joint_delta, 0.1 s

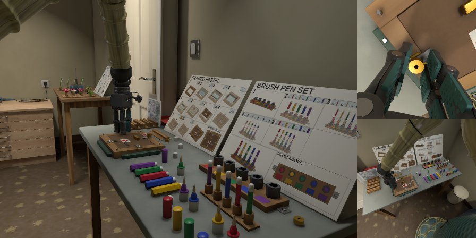R joints 134 -6 37 100 -33 -44 118, 670 133 851, 0 0 -100, -88 -48 0, 24. Torso joints 521. Camera 161 -872 1124, 61 76 -21, 78 -62 2

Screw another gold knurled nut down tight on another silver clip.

R475532535500433474353500
